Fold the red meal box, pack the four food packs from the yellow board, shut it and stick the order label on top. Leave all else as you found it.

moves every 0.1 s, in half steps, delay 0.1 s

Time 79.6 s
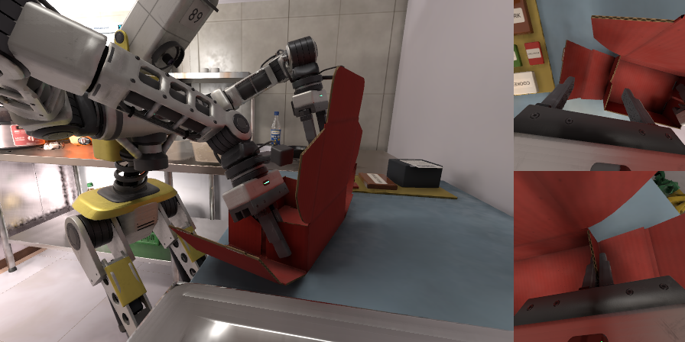C514 R513557339545585473447501415002e433481317 L540520401526596492449506414073e523466478

L555500571476508510481
L563512584472510512500
L558518581473508510495e483562606
L543534557480506508500
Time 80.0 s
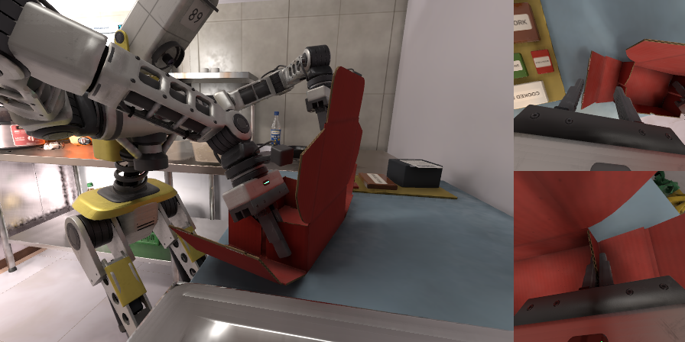C514 R513557339545585473447501415002e433482317 L552522418517594472444486418049e521479502

L526548533489504505500
L512536514
L506514502500500500500
L501502498
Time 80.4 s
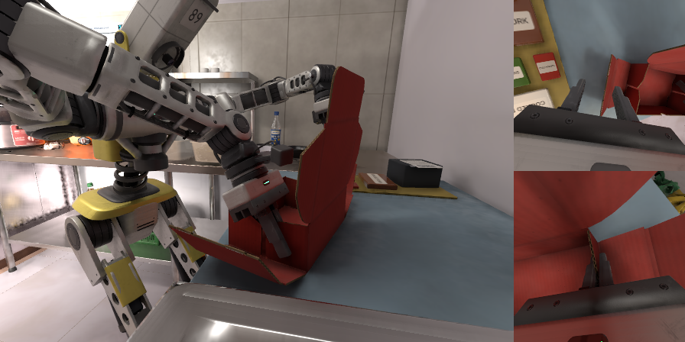C514 R513557339545585473447501415002e433482317 L555528423515593466443480420049e520484507

hold
L503502500
L514512508500502500500
L521526515500504500500
L514544508496504502500
